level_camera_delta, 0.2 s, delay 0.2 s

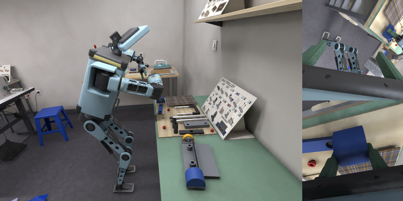R 48 561 1297, 26 97 1, -2 0 100, 57. L -102 446 1651, 22 81 -54, 31 -58 -75, 110. Base. Camera 1403, -3 40 91, 100 7 0

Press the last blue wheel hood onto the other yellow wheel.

R521460396499503500490 L500500499500500500500 B500500500
